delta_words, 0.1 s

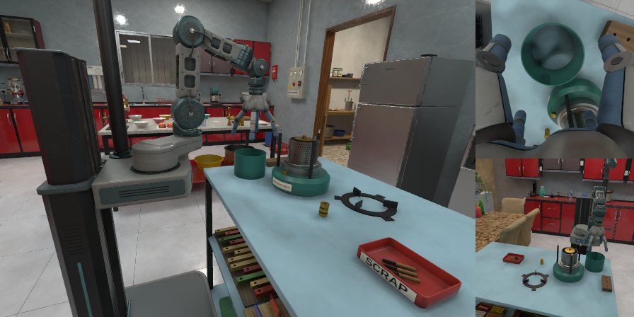R 77 176 972, 1 100 0, 99 -1 -17, 160, tips 0 -92 157, 92 0 157, 0 92 157, -92 0 158. Base. Camera 374, 1 29 96, 100 -2 0

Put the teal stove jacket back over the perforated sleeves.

R left 12 down 39 away 11 tipaway 0t500500500i500500500m500500500r500500499 B500500500
